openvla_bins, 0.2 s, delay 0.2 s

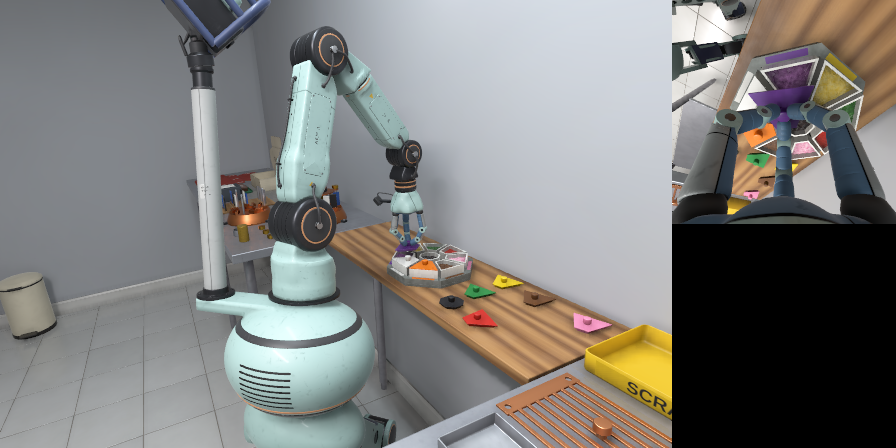R 208 48 1209, 10 95 29, 88 -22 41, 10, tips 0 -14 145, 11 6 144, -11 6 144. Camera 512, -9 -95 -29

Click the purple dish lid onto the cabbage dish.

128 130 130 128 127 128 0 128 128 128 128 128 128 128 128 128
